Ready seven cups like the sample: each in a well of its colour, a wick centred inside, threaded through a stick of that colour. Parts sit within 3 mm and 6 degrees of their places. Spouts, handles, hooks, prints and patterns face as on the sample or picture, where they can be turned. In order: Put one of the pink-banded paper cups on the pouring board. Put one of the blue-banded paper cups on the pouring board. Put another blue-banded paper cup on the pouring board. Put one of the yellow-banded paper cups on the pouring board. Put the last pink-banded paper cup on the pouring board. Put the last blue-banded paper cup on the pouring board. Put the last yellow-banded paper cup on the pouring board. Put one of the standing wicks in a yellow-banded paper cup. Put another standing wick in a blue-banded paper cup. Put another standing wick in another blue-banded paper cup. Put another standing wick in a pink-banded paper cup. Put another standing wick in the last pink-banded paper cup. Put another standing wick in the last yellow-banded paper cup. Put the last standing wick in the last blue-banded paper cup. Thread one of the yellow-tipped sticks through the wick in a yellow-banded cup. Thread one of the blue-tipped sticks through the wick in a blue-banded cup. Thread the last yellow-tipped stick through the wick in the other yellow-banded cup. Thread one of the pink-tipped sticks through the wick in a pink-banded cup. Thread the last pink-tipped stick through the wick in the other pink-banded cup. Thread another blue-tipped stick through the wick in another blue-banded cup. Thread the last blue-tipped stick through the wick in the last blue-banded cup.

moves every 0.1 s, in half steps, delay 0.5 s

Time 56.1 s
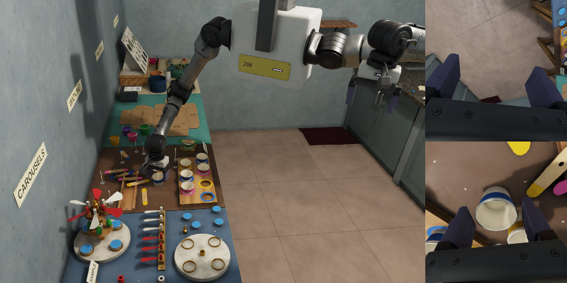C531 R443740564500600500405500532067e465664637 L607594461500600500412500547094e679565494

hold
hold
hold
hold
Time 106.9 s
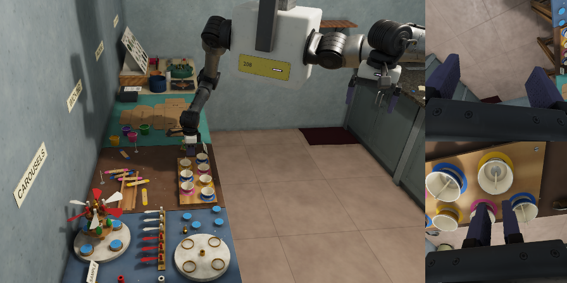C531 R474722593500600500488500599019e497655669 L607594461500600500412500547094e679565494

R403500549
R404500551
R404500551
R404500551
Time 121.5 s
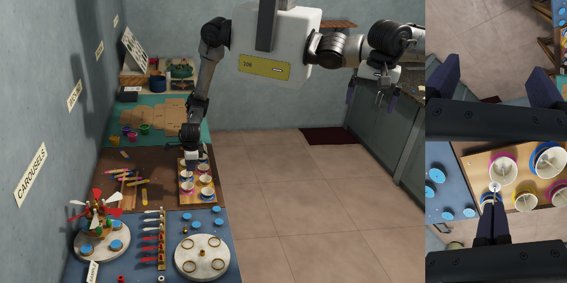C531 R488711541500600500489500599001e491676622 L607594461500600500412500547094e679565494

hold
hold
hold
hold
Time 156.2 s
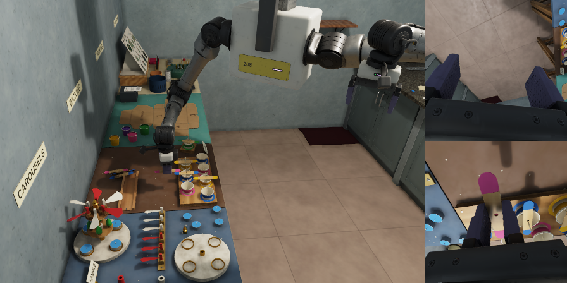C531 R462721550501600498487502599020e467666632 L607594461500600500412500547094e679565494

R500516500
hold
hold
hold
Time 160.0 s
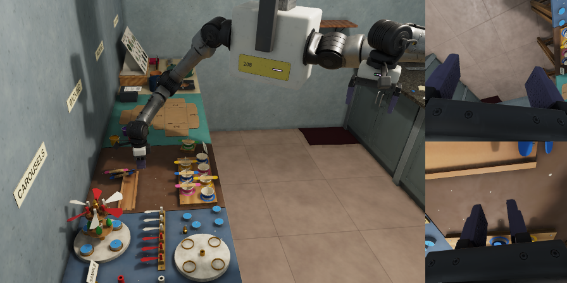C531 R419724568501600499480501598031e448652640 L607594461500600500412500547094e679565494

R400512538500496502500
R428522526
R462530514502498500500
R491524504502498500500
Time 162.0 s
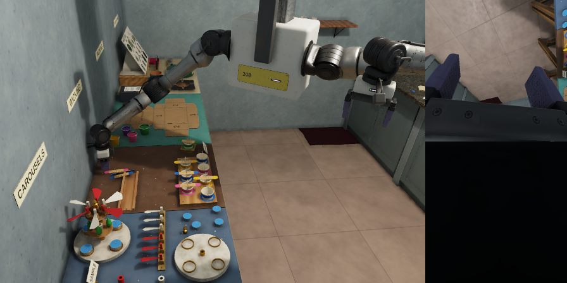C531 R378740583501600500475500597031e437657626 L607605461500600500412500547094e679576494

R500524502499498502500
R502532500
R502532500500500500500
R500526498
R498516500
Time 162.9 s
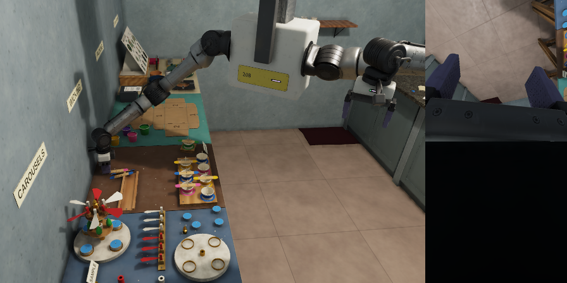C531 R378746584500600500474500597031e438660620 L607605461500600500412500547094e679575494

hold
hold
hold
hold
hold
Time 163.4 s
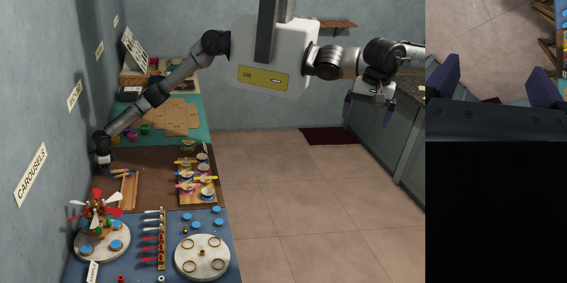C531 R378748583500600500474500597031e439660619 L607605461500600500412500547094e679575494

hold
hold
R500482500
R502460500
R504430501500502500500
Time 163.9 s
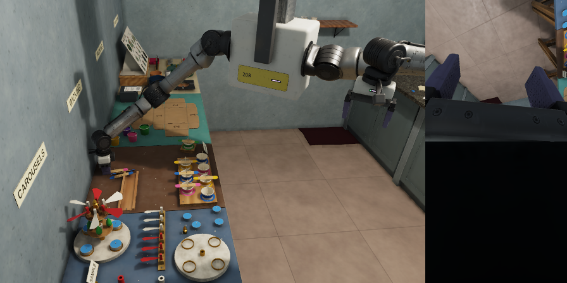C531 R378748583500600500474500597020e439660619 L607605461500600500412500547094e679575494

R515410500
R537406501500504500500
R560416499500504498500
R584440497500504498500
R598462496500504498500
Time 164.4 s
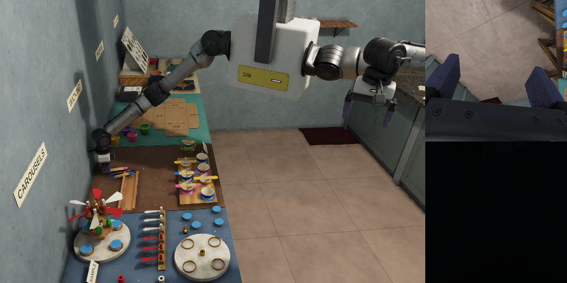C531 R378742583500600500475500597020e438657627 L607605461500600500412500547094e679576494

R609482497500504498500
R611494499500504498500
R613500498500504498500
R613502496500504498500
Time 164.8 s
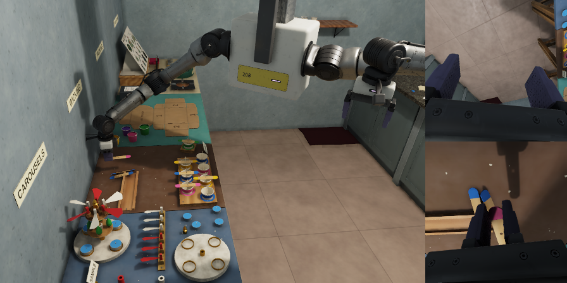C531 R387724583500600500477500597020e438650644 L607605461500600500412500547094e679576494

R611502497500504500500
R609502497500504500500
R609502499
R611500497500502498500
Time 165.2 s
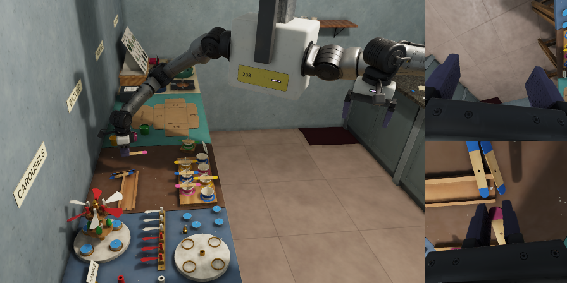C531 R409720583500600500480500598020e443649654 L607605461500600500412500547094e679576494

R611500497500504498500
R609500497
R609502499500504500500
R609502497
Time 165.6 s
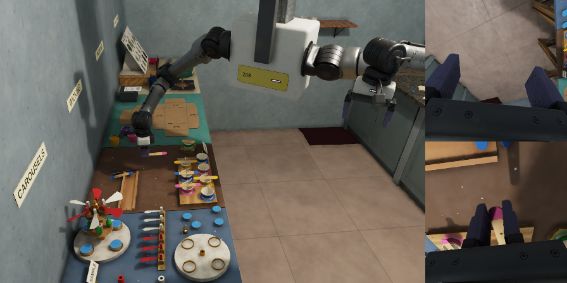C531 R432720582500600500483500598020e451652659 L607605461500600500412500547094e679575494

R611504497500502500500
R606506496500502500500
R590514498500504498500
R568520499e540520496
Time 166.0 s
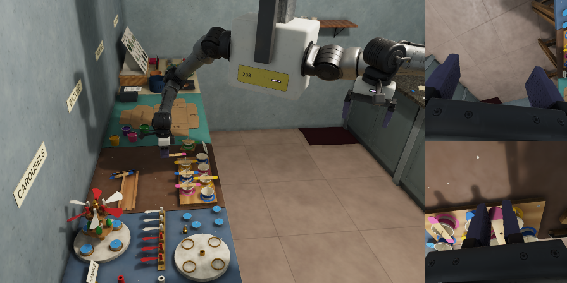C531 R455720582500600500484500599020e461658662 L607605461500600500412500547094e679575494

R535524499502502500500
R510522499
R500514500
hold
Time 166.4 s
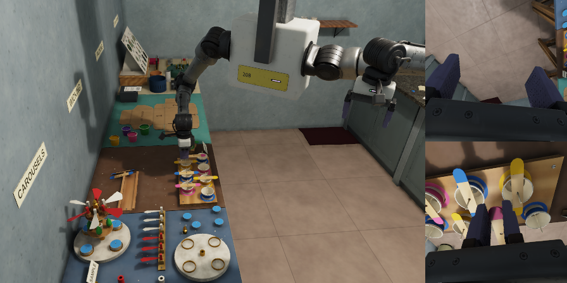C531 R478721581500600500487500599020e474665662 L607605461500600500412500547094e679575494

hold
R500506500
R498510499
R500514498
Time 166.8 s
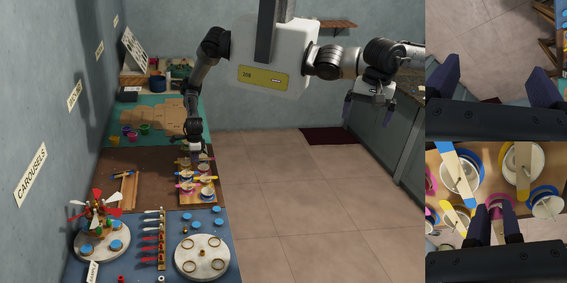C531 R484726581500600500488500599020e477667661 L607605461500600500412500547094e679575494

R500516498
R500524500
R500530500
R500528500
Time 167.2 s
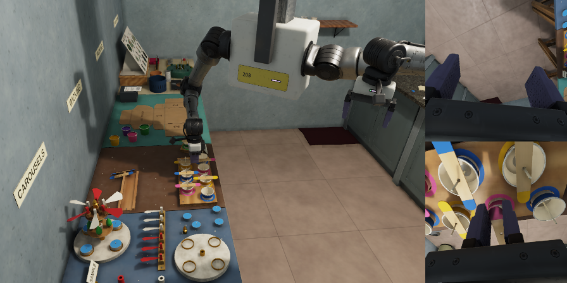C531 R484727581500600500488500599020e477667661 L607605461500600500412500547094e679575494

R500522500498500500510
R500512500498500500509
R500504500500500500500
R500500500
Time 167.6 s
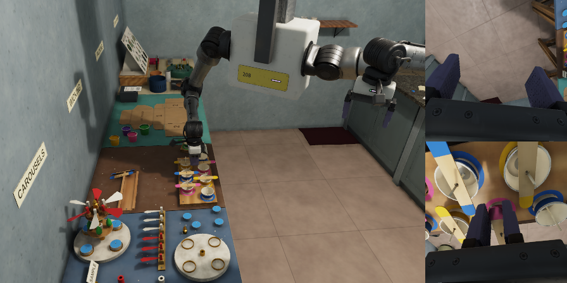C531 R484731581500600500488500599020e478668660 L607605461500600500412500547094e679575494

hold
hold
hold
hold
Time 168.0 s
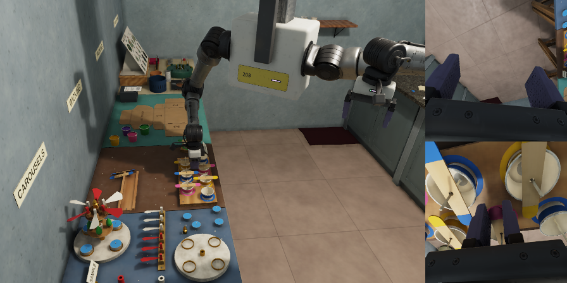C531 R484735581500600500488500599020e479669660 L607605461500600500412500547094e679575494

R500482500
R496464499
R475456498500498498500
R448460497500498494500
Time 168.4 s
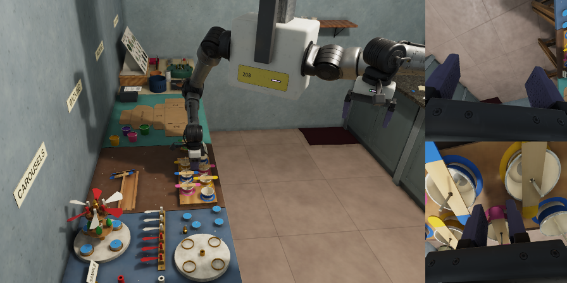C531 R484735581500600500488500599029e479669660 L607605461500600500412500547094e679575494

R420474494500498494500
R403490492501498496500e433474488
R395500492501498496500
R393500492501498496500
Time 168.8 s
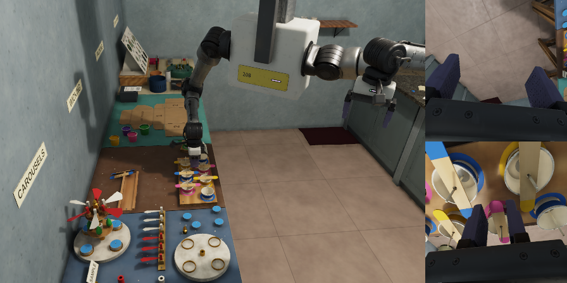C531 R482729581501600500488500599029e477667661 L607605461500600500412500547094e679575494

R395500492500498494500
R395500492500498494500
R395500492500498494500
R395500494500498494500
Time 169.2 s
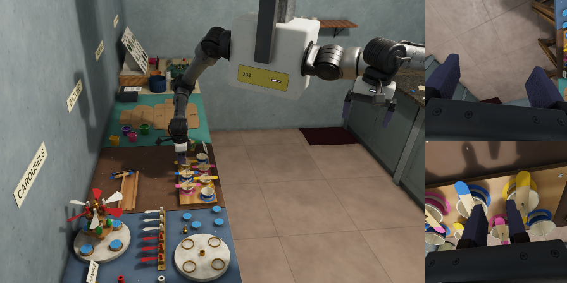C531 R464726579505600500486500599029e464662659 L607605461500600500412500547094e679575494

R395500494499498496500
R395500494499498496500
R397502493501498496500
R397508491501496496500
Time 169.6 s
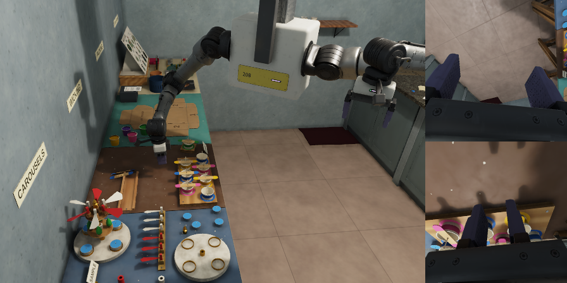C531 R442726578510600501485501599029e453658654 L607605461500600500412500547094e679575494

R403524492500496494500
R418538494500496494500
R451546496500498494500
R481542499
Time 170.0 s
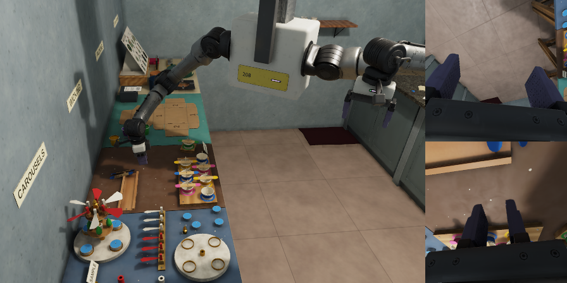C531 R420726576514599501483501599029e445656647 L607605461500600500412500547094e679575494

R498528500
hold
hold
hold
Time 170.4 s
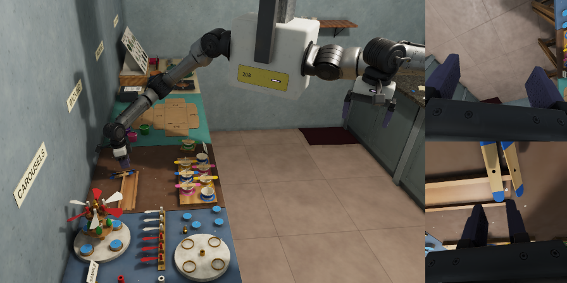C531 R403733575518598501481502598029e441658634 L607605461500600500412500547094e679575494

R504512501
R506524500
R508532500
R508532498
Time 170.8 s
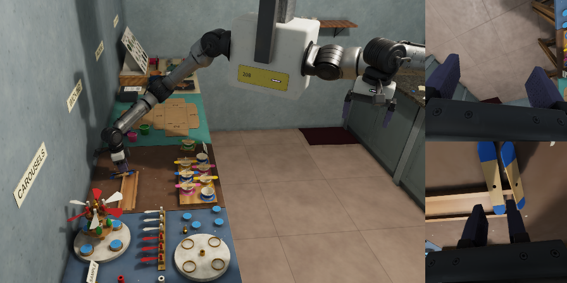C531 R402736575519598502481502598029e442659632 L607605461500600500412500547094e679575494

R504526501
R502516501
R502508500
R500502500
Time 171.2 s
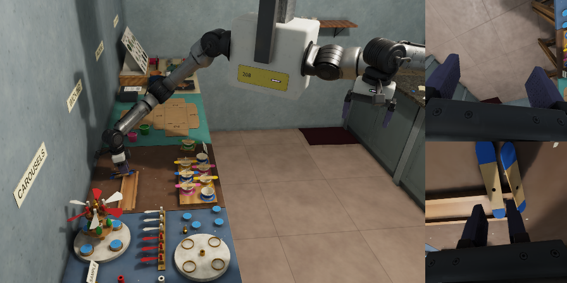C531 R403740575519598502481502598029e443661631 L607605461500600500412500547094e679575494

hold
R500502500500498500487
hold
hold
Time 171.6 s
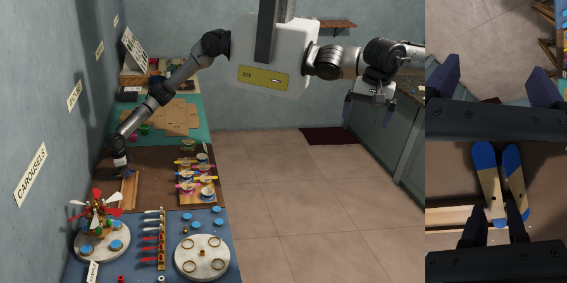C531 R404744575519598502481502598029e444662629 L607605461500600500412500547094e679575494

hold
hold
hold
R502482500
R502458500
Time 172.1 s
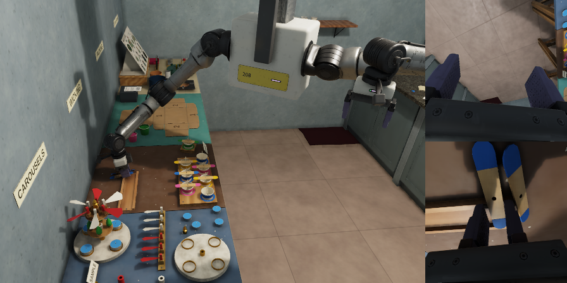C531 R404744575518598502480502598020e444662629 L607605461500600500412500547094e679575494

R507428504500502502500
R521412509501504504500
R550414516499502504500
R574432523499502504500
R594458530499502504500
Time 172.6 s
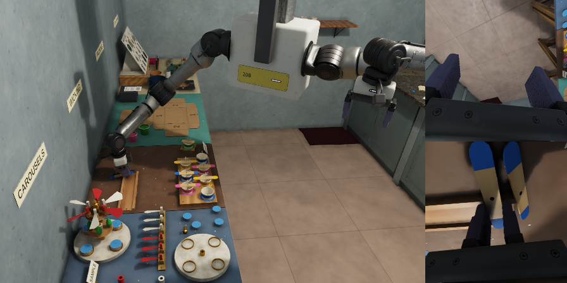C531 R404740575518598502480502598020e443661632 L607605461500600500412500547094e679575494

R601478532501502504500
R608492535501502504500
R608498535499504504500
R608502535499502504500
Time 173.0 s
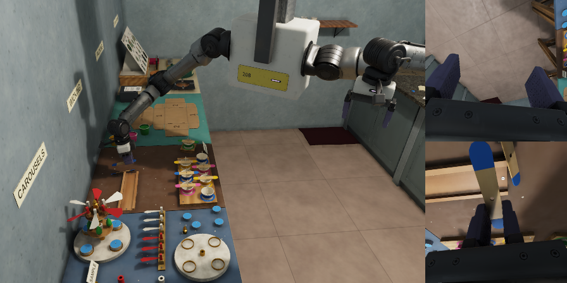C531 R413723578514599501482501598019e443653646 L607605461500600500412500547094e679575494

R605502533499502504500
R605500533501502504500
R606500535501502504500
R606502535499502504500
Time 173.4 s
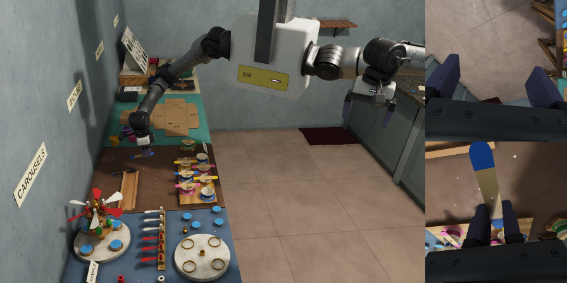C531 R435720585511599501484501599019e450650660 L607605461500600500412500547094e679575494

R605502533499502504500
R607500533501502504500
R607500533501502504500
R606504535501502504500
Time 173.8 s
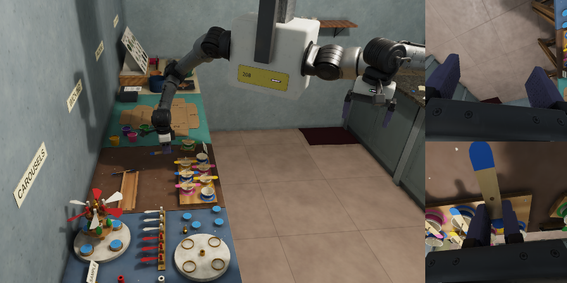C531 R457720592507600501485500599019e460650669 L607605461500600500412500547094e679575494

R602506534499502504500
R587512527499502504500
R567520520499502504500
R536524512
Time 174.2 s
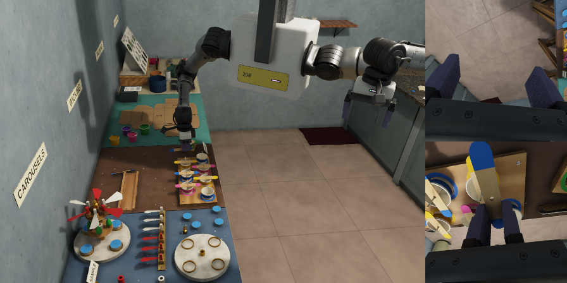C531 R479720599504600501487500599019e474651677 L607605461500600500412500547094e679575494

R514524505
R500516500
hold
hold
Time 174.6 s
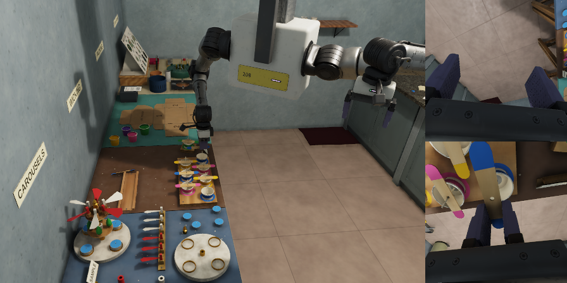C531 R497723605500600500488500599019e489651682 L607605461500600500412500547094e679575494

hold
R499504502e493500498
R499510502e493502498
R500514500e499504496
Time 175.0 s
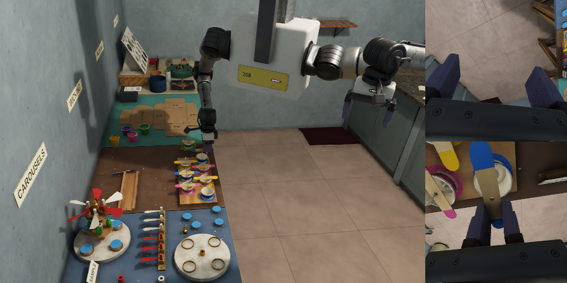C531 R499726605500600500488500599019e492652682 L607605461500600500412500547094e679575494

R502516500e503506495
R500524500
R498530500
R498528499
R500520498500500500510
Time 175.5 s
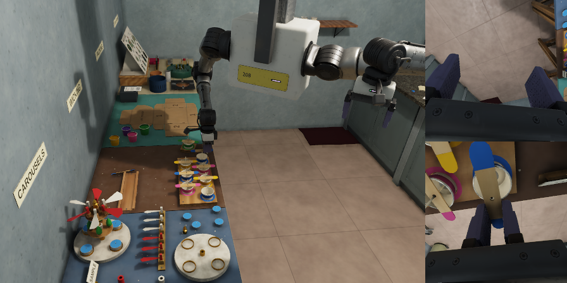C531 R499728606500600500488500599019e491652681 L607605461500600500412500547094e679575494

R500512500500500500508
hold
hold
hold
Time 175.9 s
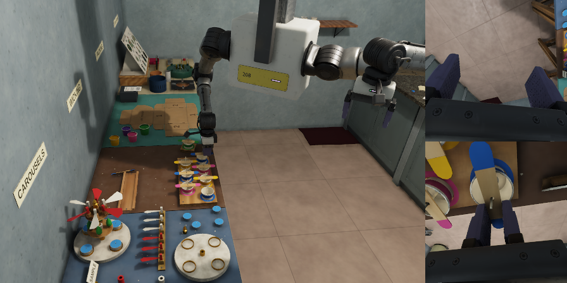C531 R499734605500600500488500599019e492654680 L607605461500600500412500547094e679575494

hold
hold
hold
R500480500
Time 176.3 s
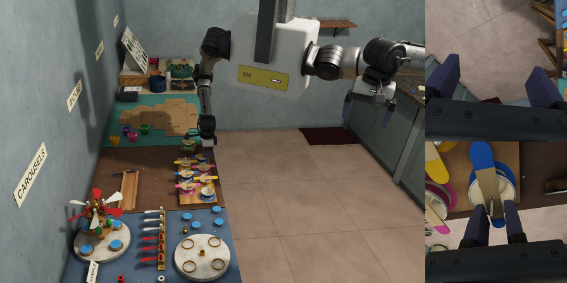C531 R499735605500600500488500599027e492655679 L607605461500600500412500547094e679575494

R496458499500500500506
R471446493500496500500
R441450486500494500500
R410466479500494502500e418486488
R397484477500494500500
R388496475500494500500
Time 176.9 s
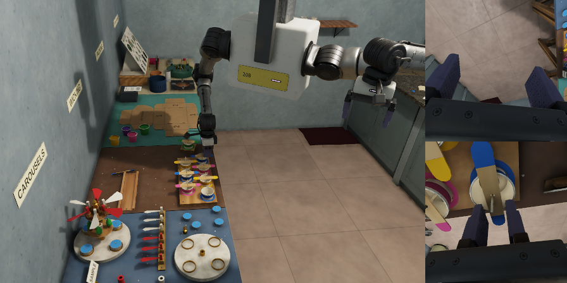C531 R499731605500600500488500599027e491653681 L607605461500600500412500547094e679575494

R388500475500494500500
R390500474500494500500
R388500475500494500500
R388500475500494500500
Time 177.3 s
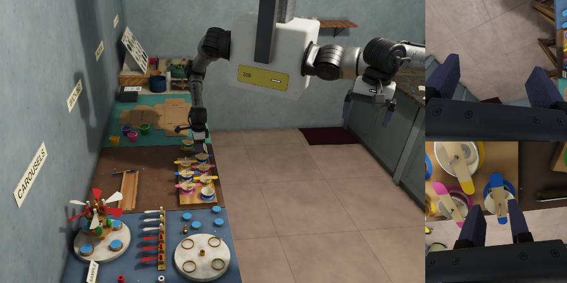C531 R483724602500600500484500599033e477650679 L607605461500600500412500547094e679576494

R388500475500492500500
R388500475500492500500
R388498475498494500500
R389498477500494502500
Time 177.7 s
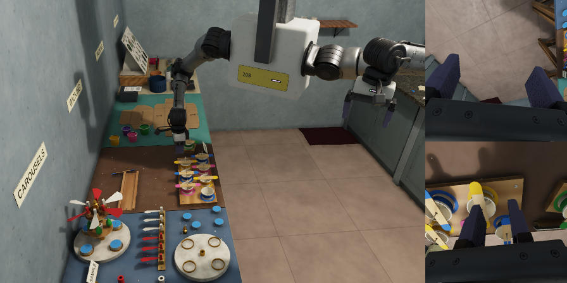C531 R459724596500600501480500598033e462648672 L607605461500600500412500547094e679575494

R391500476500494502500
R390500474500494500500
R390502474500494500500
R388510475500492500500
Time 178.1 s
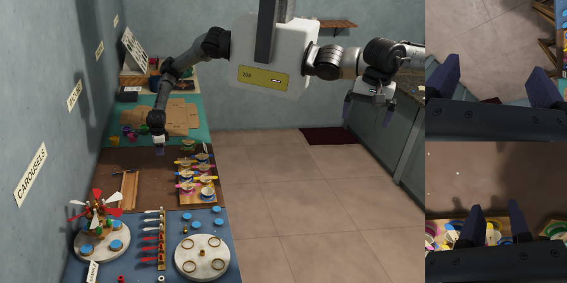C531 R436723591501600500475500597033e450645665 L607605461500600500412500547094e679575494

R395522475498492500500
R410546479498492500500
R430566485500492502500
R463568491500492502500
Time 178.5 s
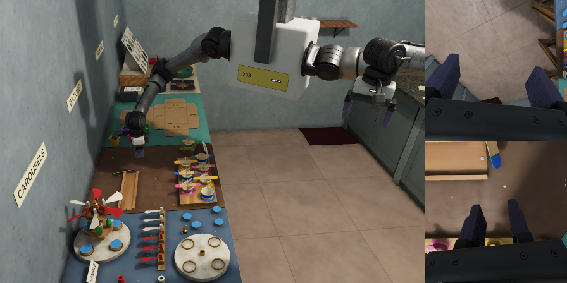C531 R413724586500600500470500595033e442645655 L607605461500600500412500547094e679575494

R486556495
R500532502
R500512502
R500502500
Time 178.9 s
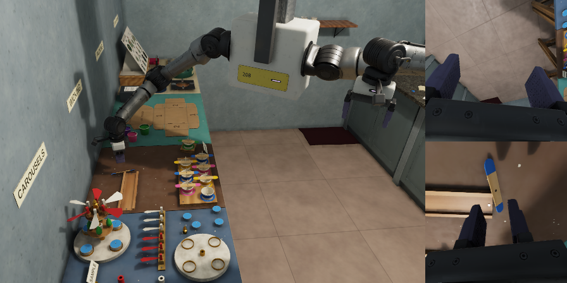C531 R393732582501600500465500594033e439652641 L607605461500600500412500547094e679575494

hold
hold
hold
R500514500
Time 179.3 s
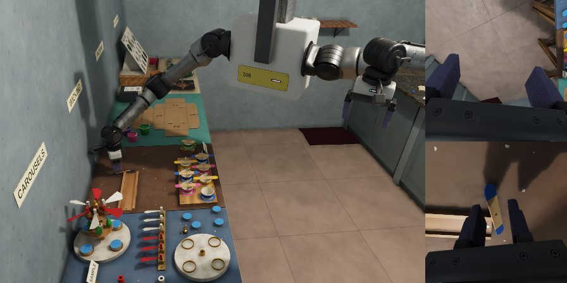C531 R392739581500600500463500593033e440656636 L607605461500600500412500547094e679575494

R500530500
R502536500
R500532502
R496520507
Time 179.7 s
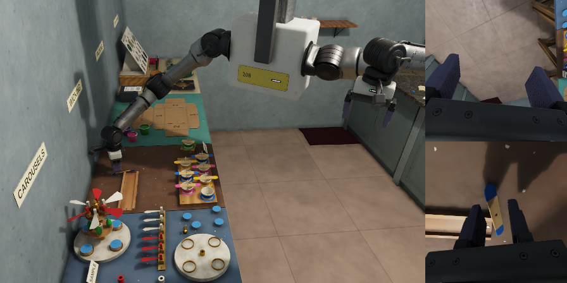C531 R392740581500600500463500593033e440656636 L607605461500600500412500547094e679575494

R493508514
R492500518
R494500516
R499500504
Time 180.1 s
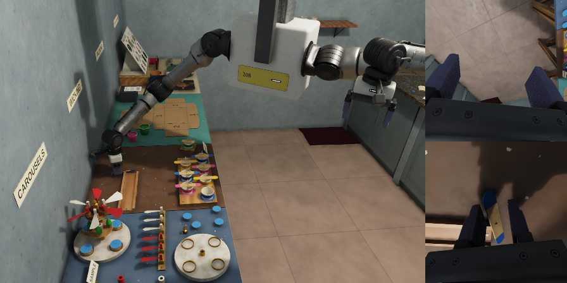C531 R392746581500600500463500593033e441659632 L607605461500600500412500547094e679575494

R502500493
R505500486
R505500486
R504500491
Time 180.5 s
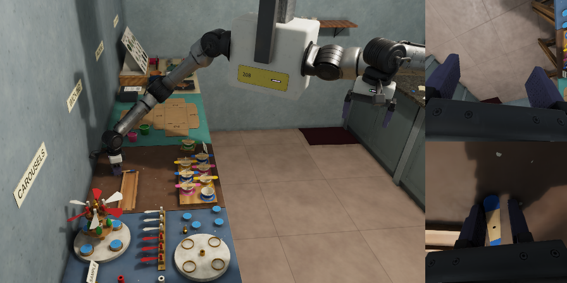C531 R390747584500600500463500593033e441659633 L607605461500600500412500547094e679575494

hold
hold
hold
R500500502500504500500
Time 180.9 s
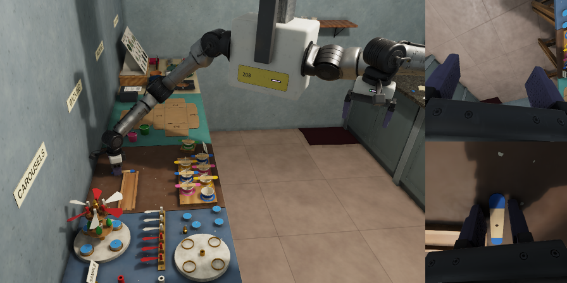C531 R391747582500600500463500593033e442660632 L607605461500600500412500547094e679575494

R501498504500510500500
R501498506500516500500
R500498506502518500500
R499500504500518500500
R500500502500516500500
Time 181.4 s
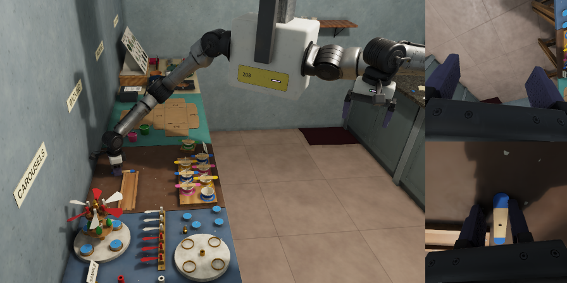C531 R391747582500600500464500593033e442660632 L607605461500600500412500547094e679575494

R501504504500512500500
R500508502
R500508502
hold
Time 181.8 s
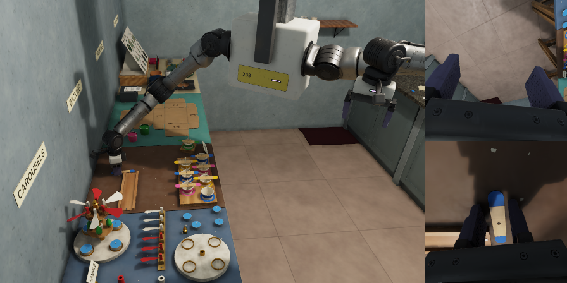C531 R391747583500600500475500597033e442660632 L607605461500600500412500547094e679575494

hold
R500500500500500500482
hold
hold
